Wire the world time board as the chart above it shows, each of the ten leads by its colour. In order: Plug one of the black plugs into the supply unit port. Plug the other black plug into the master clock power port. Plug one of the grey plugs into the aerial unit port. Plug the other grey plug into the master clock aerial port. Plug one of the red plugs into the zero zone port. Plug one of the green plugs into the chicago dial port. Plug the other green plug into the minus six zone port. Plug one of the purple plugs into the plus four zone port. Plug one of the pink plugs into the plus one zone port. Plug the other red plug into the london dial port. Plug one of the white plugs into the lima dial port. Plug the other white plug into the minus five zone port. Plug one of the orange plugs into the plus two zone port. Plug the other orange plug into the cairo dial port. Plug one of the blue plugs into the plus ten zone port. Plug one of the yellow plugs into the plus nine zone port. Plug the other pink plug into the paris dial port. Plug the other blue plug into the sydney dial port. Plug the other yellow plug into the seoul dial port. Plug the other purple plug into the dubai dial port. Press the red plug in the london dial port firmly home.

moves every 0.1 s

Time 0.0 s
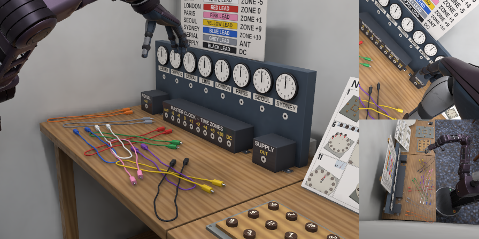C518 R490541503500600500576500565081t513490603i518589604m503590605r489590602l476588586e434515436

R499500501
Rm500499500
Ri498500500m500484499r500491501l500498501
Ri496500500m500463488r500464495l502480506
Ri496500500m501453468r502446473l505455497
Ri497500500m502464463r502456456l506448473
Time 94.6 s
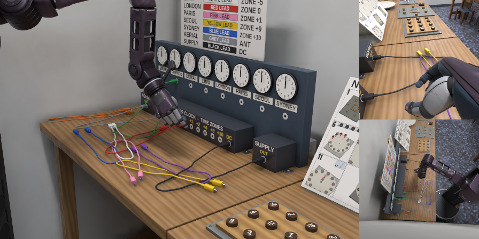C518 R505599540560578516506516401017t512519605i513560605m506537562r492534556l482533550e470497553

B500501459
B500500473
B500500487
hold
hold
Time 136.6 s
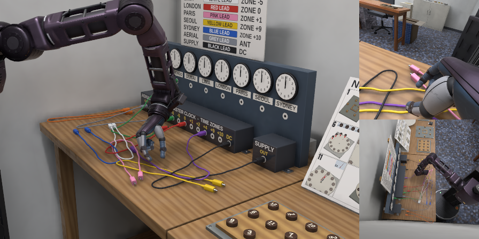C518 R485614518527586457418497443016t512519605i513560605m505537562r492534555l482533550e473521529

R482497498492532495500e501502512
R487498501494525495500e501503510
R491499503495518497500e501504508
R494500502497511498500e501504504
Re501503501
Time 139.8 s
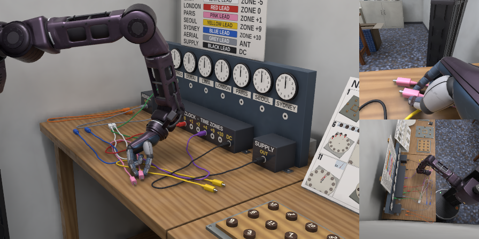C518 R475620508509577437401500486002t512528604i513548605m505537558r492534552l483533547e474526532

R500464504500484498500t502510497i502489496r500500498l500500498e491463519
R501466514500475498500i502490497m500500498r500500498e488463524
R503477528500471498500t501509498i501491497m500500498r500500498l500500498e490475524
R505489540500470498500m500500498r500501498l500501499e493487524
R506496545501470497500m500501498l500501499
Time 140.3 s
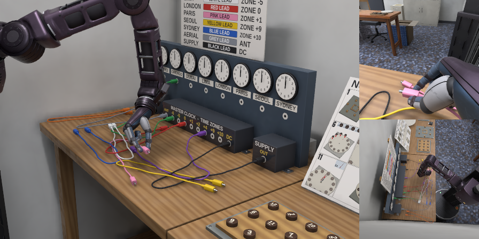C518 R477607518536577447415504447002t513528605i513549606m505537554r492534549l482533544e469511543

R507498546502470498500t502511496i502489496
R506498546502471498500t501513495i502487495r499501499l500501499
R506499545502470498500t502515495i503485494e495500524
R507499545502470498500t502516494i503484493e493499526
R507499546502470499500t502518493i503482492r500501499l500501499e492499525
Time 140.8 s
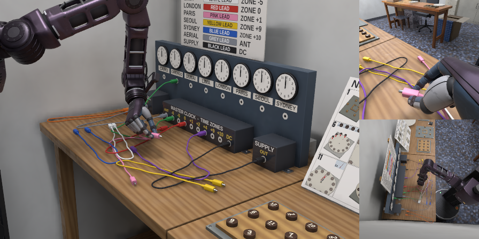C518 R482606542560576476454508411002t513528604i515548606m505538553r491535548l482534543e466510555

R507499545503470499500t502519493i502481492e491498522
R508498544503470499500
R508499544503470500500t504518493
R509501544503470500500
R512505542503470500500
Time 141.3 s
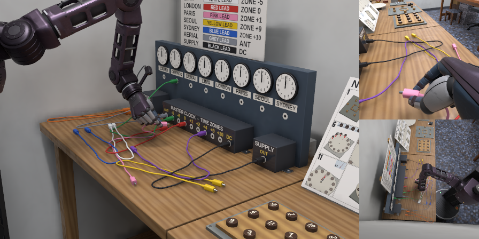C518 R487606567563576514506513401002t512529604i513548606m505538553r491536547l482535543e462509565

R516511538503470500500e506512499
R521520530503470500500e513520491
R526526521503472500500t502519493i504480491
R526523515502480501500
R522515513501488501500
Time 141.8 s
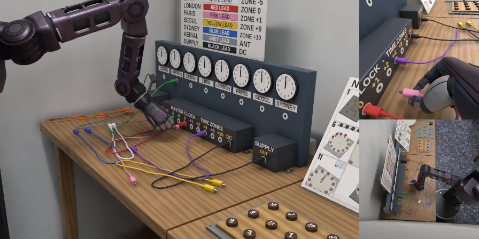C518 R497616582549575544551517415002t512529604i513548606m505538553r491536547l482535543e466518564

R513507508501495500500
R505502502
Rt502516495i503483493
Rt501510497i502488496m500500499
Rt502509498i502490497
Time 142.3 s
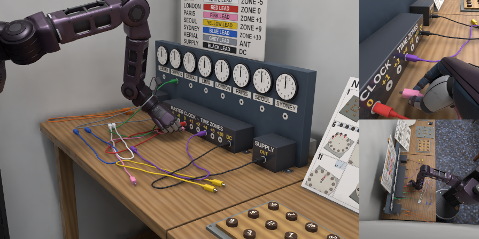C518 R501618585547575547554518418002t512528604i513548606m505538553r491536547l482535543e466520564

hold
Rm500500501
Rt501509497
R499499499
hold
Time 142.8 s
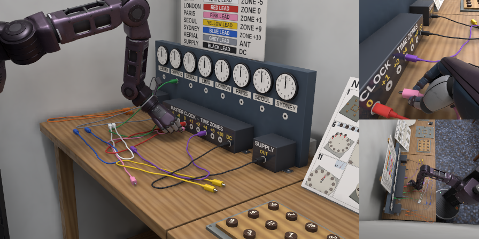C518 R501618585547575547554518418003t512528605i514549606m505538553r491536547l482535543e466520564

hold
hold
hold
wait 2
R502499502500503499500
R504498503501507499500
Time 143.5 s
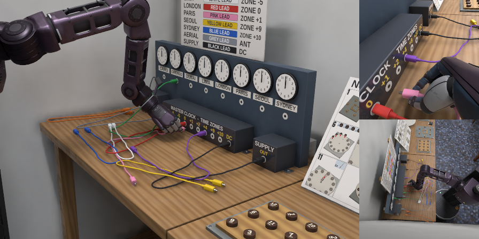C518 R501618584547575547554518418003t512528604i514549606m505538553r491536547l482535543e466520564

R505498504501509499500
R505498504501509499500
R503498503
hold
hold
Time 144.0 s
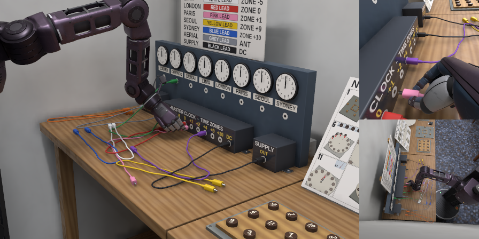C518 R504617586553574541544518412003t512528604i514549606m505538553r491536547l482535543e465521566

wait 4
R499499500
R500498501500501499500i501490497r500500501l500500501
R502498502t501508498i501491497
R503499503m500499501
R503500503l501499501
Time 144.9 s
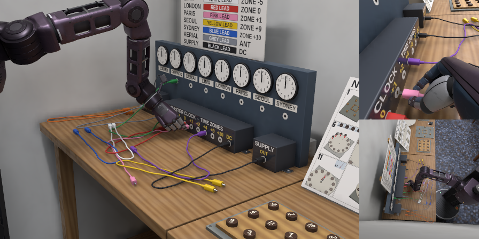C518 R505617587554573541543518412003t512528605i514548606m505538554r492536548l481535543e465521567

R503500503r500500501
Rm500500501
hold
R500499501t502509498i501490497
Rt502511497i502489496m500500499r500500499
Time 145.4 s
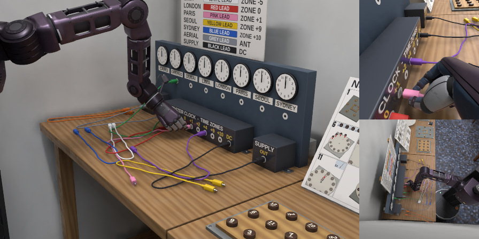C518 R506617588554573541543518412002t512528605i513549606m505537555r492536549l482534544e465521567

Rt502512496i502487495l500501499
R501500501t503518494i504481492
R502500502t504526489i505474487
R503500503m500501499
R504500504i505474487r500500499
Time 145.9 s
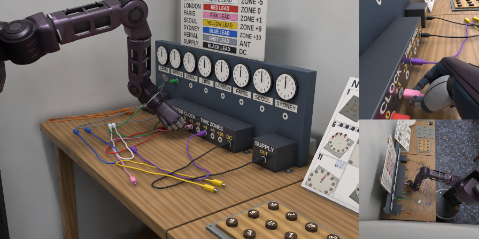C518 R506617588554574541543518412001t511529604i513548606m506537554r492536548l482535543e465521567

R504500504
hold
hold
hold
R503500505
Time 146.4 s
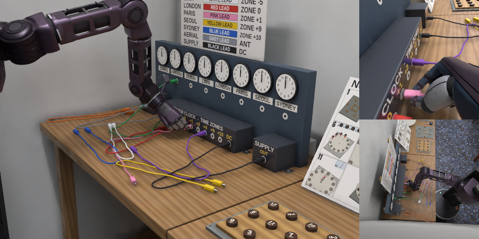C518 R507617588554574541543517411001t509530604i514549606m506538553r492536547l482535543e465522568

R504501507
R504501509
R505500510
hold
hold
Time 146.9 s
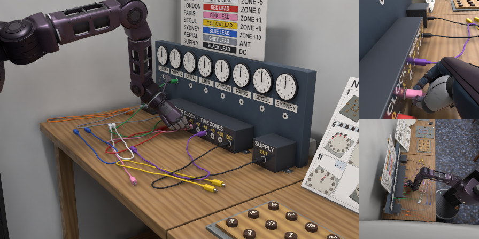C518 R508617589554574541543517411000t508531603i514550606m506538553r492536547l482535543e465522568

Ri505472486
hold
hold
R499500502t507520491i505475488
R498499499500500500500t506508497i502488495m500500502r500500501l501498502
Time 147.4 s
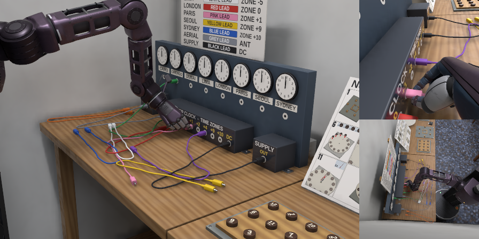C518 R508617589554573541543517411000t508531604i513550606m506538553r492536547l482535543e465522568

R498499499t505494500i500504498m500499505r500498506l501498505
R497496499t504489501i500510500m500499505r500498507l501498506
R493487497t504488501i499511500m500499504r500499506
R490478495t501491501l500500502
R489468494t500497500i499503500m500500502r500500502l500500501
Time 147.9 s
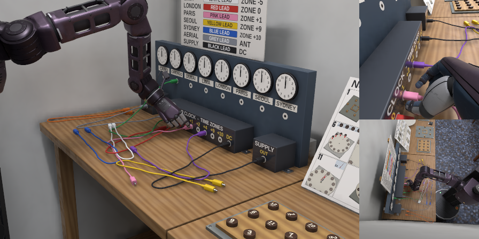C518 R506614589554574541543517411015t513520605i513559606m506537559r492534554l483533549e465517566

R489460494499500499500
R490458494t500501500i501499500m500500502
R493463495i501499500
R496477496i500499500m500500502
R498491499
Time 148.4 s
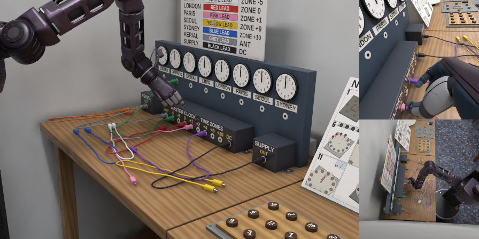C518 R502595586555573540543517411017t513519605i513560606m506537561r492534556l482533550e460502560

R499499500
hold
hold
B499500503
B496501513
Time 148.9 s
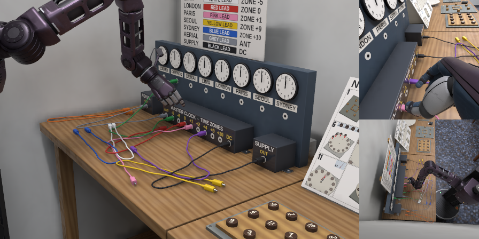C518 R502595586555574540543516411017t513519605i512560606m506537562r492534556l482533550e460501560

B491503528
B486504543
B483505553
B480505562
B478506568
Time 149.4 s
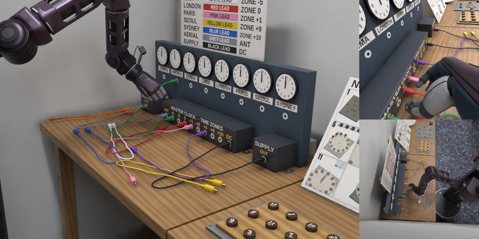C518 R486595602547574549557516420017t513519605i512560606m506537562r492534556l482533550e449501570

B476506573
B477506571
B478505568
B480505563
B483504553
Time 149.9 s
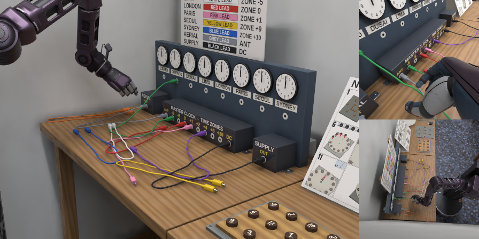C518 R457595621533574559576516437017t513519605i512560606m506537562r492534556l482533550e429501581

B487503540
B492502526
B496502513
hold
hold
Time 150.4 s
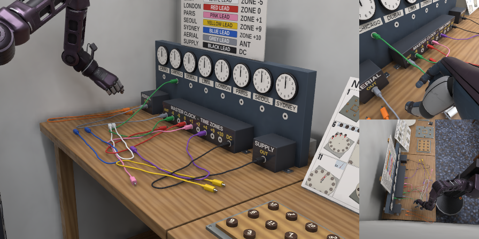C518 R446595626527574562582516444017t513519605i512560606m506537562r492534556l482533550e422501583

hold
R507501492499502499500
R516503484499504498500
R525506476498507497500
R532509471497508496500
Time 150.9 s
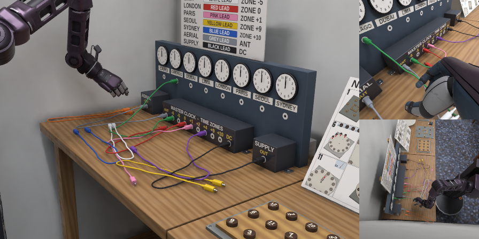C518 R452596621532574559579514440017t513519605i512560606m506537562r492534556l482533550e425502582

R537510468496509496500
R538510467496509496500
R538511467496510496500
R536513468496510496500
R531518473496509497500
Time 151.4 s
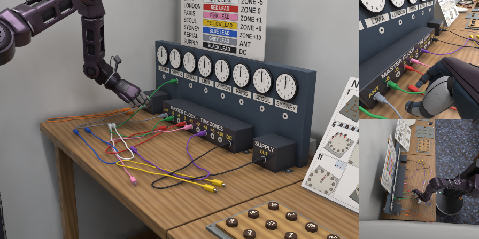C518 R472602604546575548568504427017t513519605i512560606m506537562r492534556l482533550e431508579

R523523480496507498500
R512525489498505498500
R503522496
R500513499
R499505500
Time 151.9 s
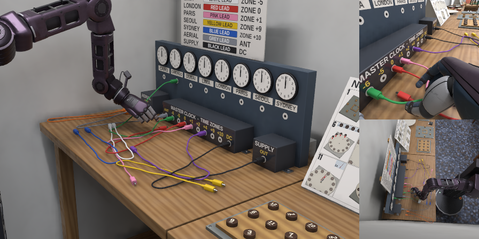C518 R479613599551575542563500422017t513519605i512560606m506537562r492534556l482533550e437519579

hold
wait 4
R498499500
hold
hold
hold
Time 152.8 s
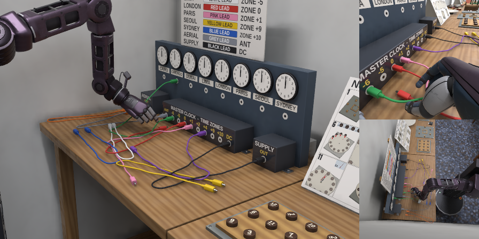C518 R479613599551575542563500422017t513519605i512560606m506537562r492534556l482533550e437519579

R507504503499505500500t500504499i501495499
R515509505499509500500t501512497i502487497m500500499r500500498l500500499
R516514505500510500500t500506499i501494499m499500500r500500499l499500500
R511515504500509500500t501512497i501489497m500500498r500500498l500500499
R505514501500506500500t499495502i499506502m500500501r500500501l500500501
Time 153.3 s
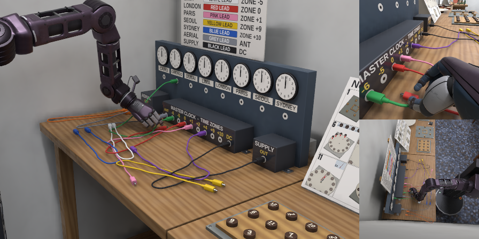C518 R485619601556576534552500415003t513528603i514550604m505537561r492534554l482533549e440527579

R501512500500503500500
R499507499t499491502
Rt498494501
Rt498495501
Rt498496500
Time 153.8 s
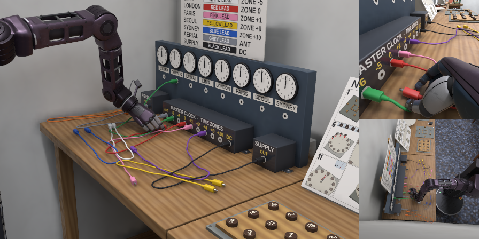C518 R485622601557576532550500413013t514521605i513556606m505537562r492534555l482533550e441531578

Rt498498500
hold
Rt499506500i500494500
R500500500t499507500
Ri500493500
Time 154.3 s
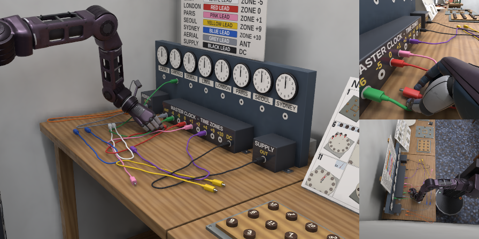C518 R485622601557576533550500413007t514524605i513552606m505537562r492534555l482533550e441531578

R501500500t499506500i501493500
Rt499506500i501493500
R500500500t499503499i500497499
Rt499509497i501490497m500500499l500500499
Rt500516495i503484494m500500497r500500498l501500498
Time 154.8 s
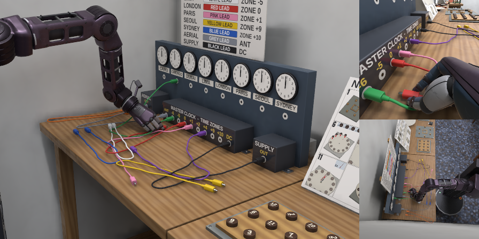C518 R486622601557576533550500413003t514526605i513546606m505537562r492534555l482533550e441532578

Rt500520494i503482493
R499498500t501522493i503481492m500500497r500500497l501500498
R499487500t501525491i502479490m500500497l501500498
R498474500499499500500t502523493i501482492r500500498
R499461500t502516496i500486495m500500497r500500498l500500498
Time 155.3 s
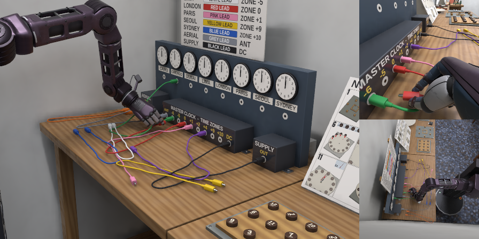C518 R485615601556576533551499414002t510527605i513546606m506537557r492534552l483533547e440527578

R501453500t503518495i502484494r500500498l500500498
R503449501t503520493i503482492m500500498r500500498
R504449502t504522492i504480491m500500498r500500498l500500498
R503452502t504524491i503478490m500500498r500500498
R502459501t505524491i502477490l500501499e487471493
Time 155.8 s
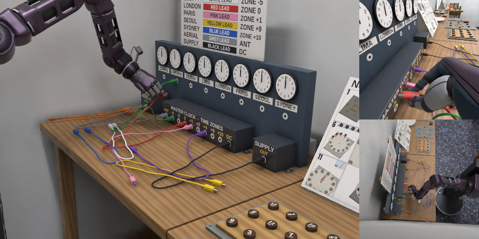C518 R487591602556576533551499414002t510527605i515547606m506537554r492533549l482533544e434505575

R501475500m500501498r499501499l500501499
Rt505518494i502483493
Rt505516495i502485494r500501499l500501499
Rt505518494i502483493r500501499
R499499500t504520493i503480492
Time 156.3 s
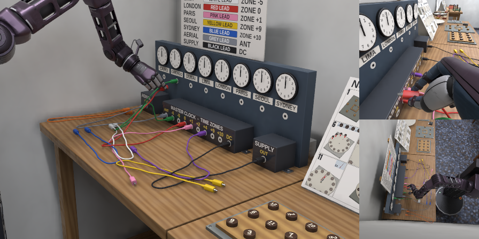C518 R488587602556576532551499414002t511528605i519546607m506538552r492535548l482534543e432501574

Rt504523492i502477490r500501499l500501500
R503498499501500500500t505523492i498477489
R510496497503499501500t508523491r500501499
R517494494505498503500i504478490
R523492491507497505500e507494485
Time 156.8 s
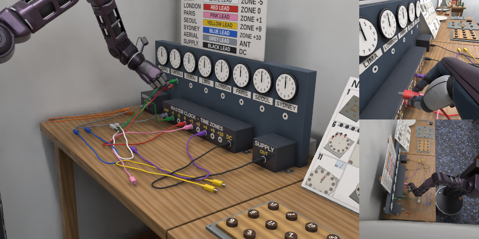C518 R493585601553576537552505415002t512527606i513546606m506538552r492536547l482535543e433500571

R528492486509497506500e507492483
R529492480511497506500t503524491e506492483
R527495474511498507500e503493487
R524497470511498507500e499495494
R518499470511499507500e495499506
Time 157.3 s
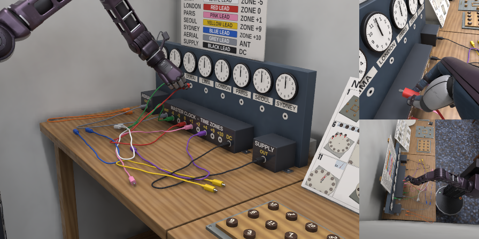C518 R507583589542573553554527420002t514527606i513547606m506538552r492536547l482535543e435496564

R511502472509499506500e494502512
R506503476507500504500t501523491e501503504
R502505478505501504500t500521493i504479492e510501486
R500506478505501504500t499515495i503485494e515499473
R500506478505500504500t499512496i502486495e516499470
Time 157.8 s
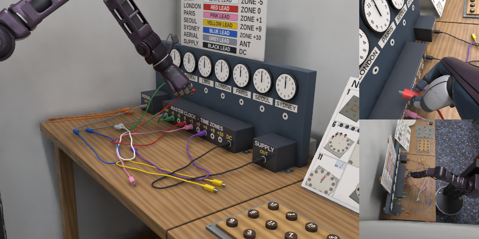C518 R509585578537570562551540424003t512527606i514547607m506538552r492536547l482535543e437495560

R499506480504500503500t500513496e514500471
R498506484504501502500m500500501e511501476
R497505487503501502500t502514496r500500501
R497503490
R498501494501500501500
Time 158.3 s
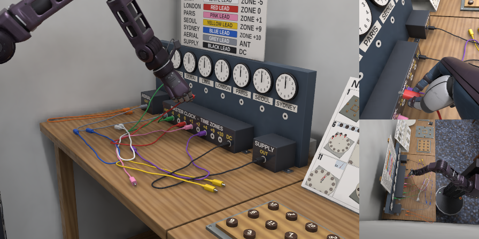C518 R509588571535568565549546426003t511526605i513547606m506538553r492536547l482535543e442495548

R498500497
hold
hold
hold
R509502507
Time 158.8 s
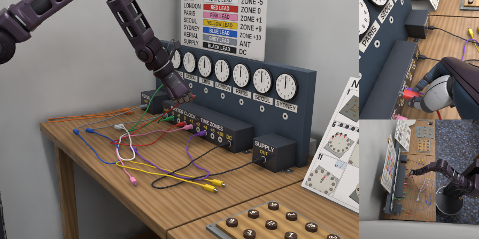C518 R509588570534567565548547426003t511526605i513547606m506538553r492536548l482535543e442495547

R520504514
R530506521t501515496
R534506523t501517495i503484494
R530504521t501519494i503482493
R523502516t502521493i503480492r500500499
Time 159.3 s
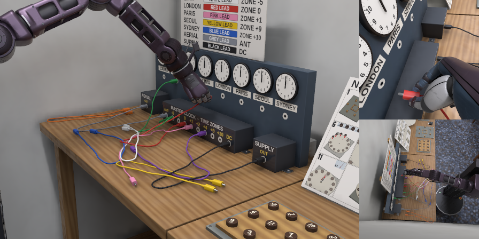C518 R523591580534568565548547426003t510527605i515546606m506538553r492536548l482535543e443509565

R512500508t503522492i502478490
R504499502t505524491i501477489
Rt507521493i501480491m500500499
Rt508515496i500487495
Rt509513497i501489496
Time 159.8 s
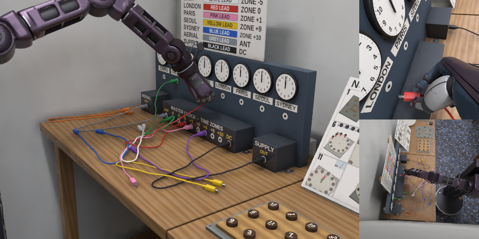C518 R527591582534568565548547426003t509527605i513546606m506538552r492536547l482535543e443513568

hold
Rt504514496m500500501
Rt501514496i501487495
hold
R501499501499500502500
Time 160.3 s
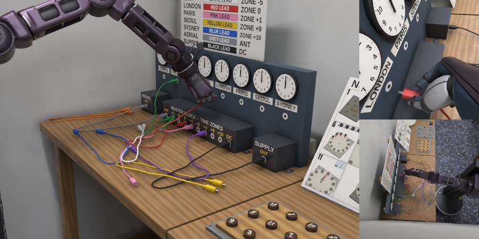C518 R527591582534568565548547426003t512527606i515547606m506538553r492536547l482535543e443513568

R504498503496500506500t502513497i500488496r500500501
R507498504494500509500t502512497l500499501
R508499504493500510500m500499501
R506499502495500508500t502514496i502486495
R502498500497500504500t502515495i503485494m499500500
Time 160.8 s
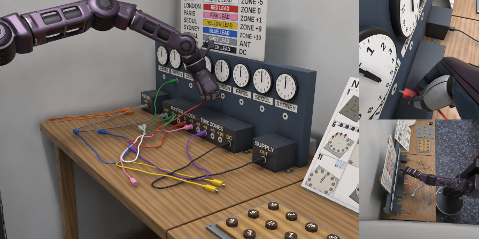C518 R530591583524578558541546422003t512527606i513547606m506537554r492536548l482534544e445523571

Rt502517495i503483494m500501499r499500499l500501499
Rt501512497i502488496
Rt501511497i501489496m501500500r499500500l501500500
Rm500499501r500500501
Ri501492497m500499502l501499501
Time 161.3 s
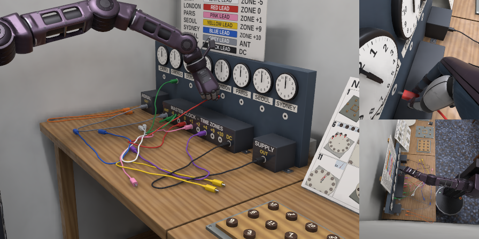C518 R530591584524578558542546422004t511524606i514544606m506537554r491536548l482535544e445523571

Rt502515496r500500501
hold
hold
hold
hold
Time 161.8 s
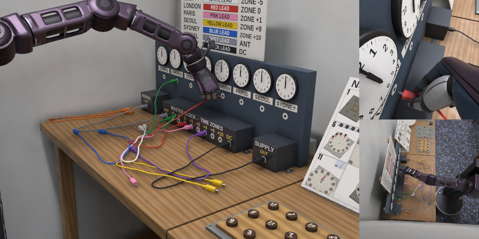C518 R530591584524578558542546422004t511524606i514544606m506537555r491535549l482534544e445523571

hold
hold
hold
hold
hold
hold
